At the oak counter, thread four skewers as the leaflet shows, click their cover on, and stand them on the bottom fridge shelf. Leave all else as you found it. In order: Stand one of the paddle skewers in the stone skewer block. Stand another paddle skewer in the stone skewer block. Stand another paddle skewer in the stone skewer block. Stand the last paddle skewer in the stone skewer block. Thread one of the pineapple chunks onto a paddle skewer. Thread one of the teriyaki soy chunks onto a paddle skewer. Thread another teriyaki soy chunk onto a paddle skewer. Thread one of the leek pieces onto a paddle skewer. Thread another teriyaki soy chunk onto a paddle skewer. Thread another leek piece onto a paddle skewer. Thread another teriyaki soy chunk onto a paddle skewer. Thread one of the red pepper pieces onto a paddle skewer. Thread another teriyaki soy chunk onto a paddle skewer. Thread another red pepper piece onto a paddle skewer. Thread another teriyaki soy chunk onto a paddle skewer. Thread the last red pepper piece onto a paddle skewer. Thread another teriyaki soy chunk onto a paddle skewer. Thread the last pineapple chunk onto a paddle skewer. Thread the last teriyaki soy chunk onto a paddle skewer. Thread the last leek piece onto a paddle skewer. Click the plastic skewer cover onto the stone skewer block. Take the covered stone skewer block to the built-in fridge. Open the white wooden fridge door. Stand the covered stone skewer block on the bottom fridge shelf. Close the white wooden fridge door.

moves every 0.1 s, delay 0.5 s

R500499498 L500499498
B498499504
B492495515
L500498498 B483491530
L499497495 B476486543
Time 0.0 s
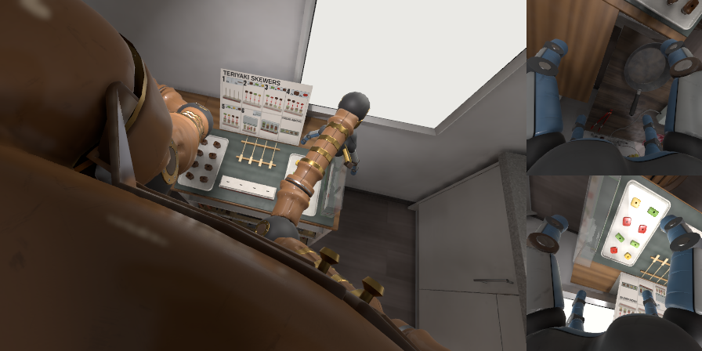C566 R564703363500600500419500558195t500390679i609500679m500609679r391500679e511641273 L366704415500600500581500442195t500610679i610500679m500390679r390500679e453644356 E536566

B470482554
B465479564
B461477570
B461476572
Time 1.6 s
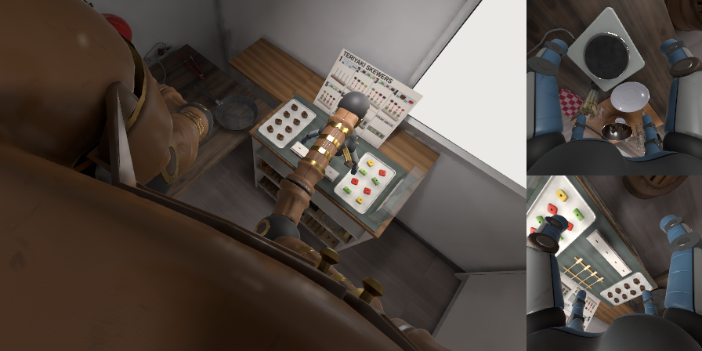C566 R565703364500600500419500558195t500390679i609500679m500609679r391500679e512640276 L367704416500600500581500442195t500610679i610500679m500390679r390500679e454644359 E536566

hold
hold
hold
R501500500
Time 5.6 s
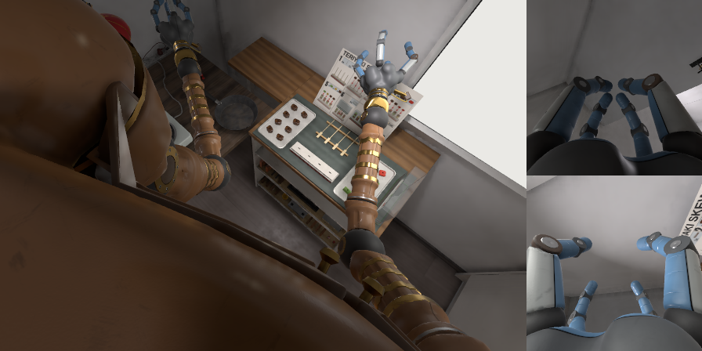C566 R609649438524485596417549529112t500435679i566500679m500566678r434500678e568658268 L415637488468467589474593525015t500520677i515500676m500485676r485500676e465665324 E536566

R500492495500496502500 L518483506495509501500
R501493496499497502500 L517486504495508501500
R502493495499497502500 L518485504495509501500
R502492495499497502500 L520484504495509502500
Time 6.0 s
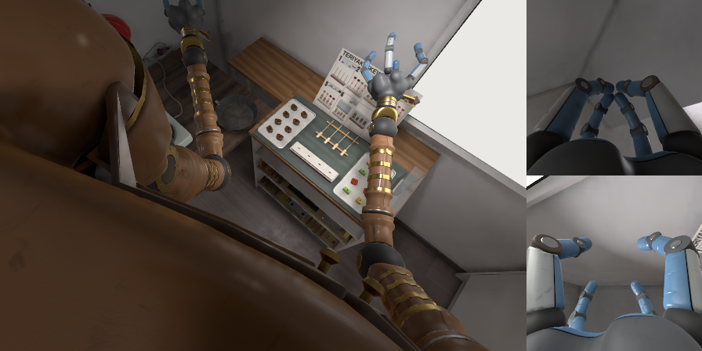C566 R612645432520477595417547529112t500435679i566500679m500566678r434500678e575660262 L427626492478468592477593527008t500516675i511500674m500489674r489500674e464664325 E536566

R501492496498497503500 L521483502495510502500
R500491497498496503500 L524482500495512502500e465491509
R500490496497496503500 L526481498494514503500e460488510
R499488495495495504500 L533477496493516505500e458483514
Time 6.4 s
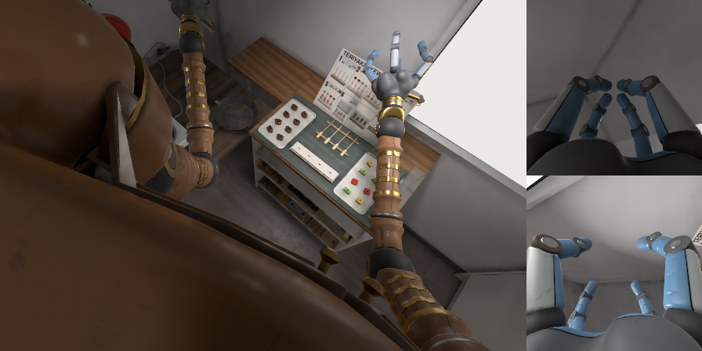C566 R612642430516477596414545525112t500435679i566500679m500566678r434500678e582660259 L436619496490475596480595523021t500520678i520500678m500480678r480500678e456663327 E536566

R498487495493494504500 L540473492492520506500e456479517
R499486493492493504500 L545471486492522507500e454474520
R499487492492492504500e537487495 L548472480492524509500e454471521
R499487490491492504500e537485496 L548474474491525510500e457467522
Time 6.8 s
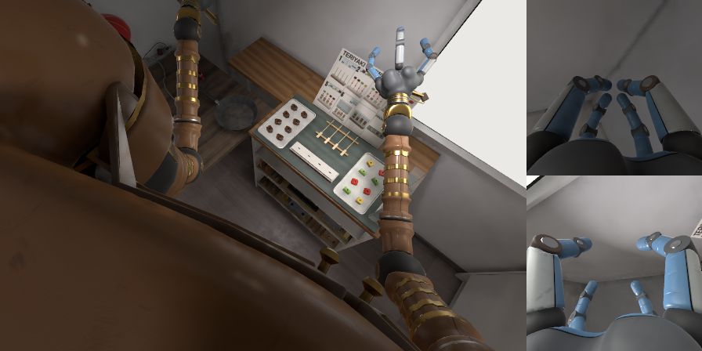C566 R612639429513481597411541520112t500435679i566500679m500566678r434500678e587660257 L446612497506482598480596519021t500520679i520500678m500480678r480500678e444661329 E536566

R497488489489492503500e539482496 L547476468491525510500e462466523
R498488486488492502500 L544479463492525511500e466465523
R498490483488492501500 L542483459492524512500e471464523
R498492480487491501500 L540486456491524513500e476463524
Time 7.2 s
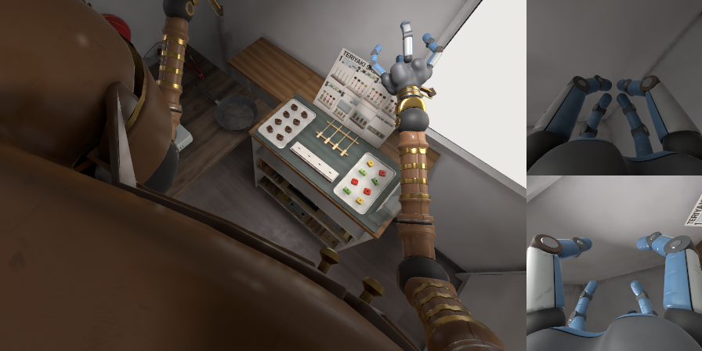C566 R611634427505492600407537508112t500435679i566500679m500566678r434500678e599657254 L466602494534495594477596514021t500520679i520500678m500480678r480500678e427654334 E536566

R499493477486491500500 L539490453491524513500e480463525
R501495474485491499500 L537494451490523514500e484463525
R502497470485491499500 L534498450490522515500e489462526
R504498466484491498500 L533502449489521516500e494462528
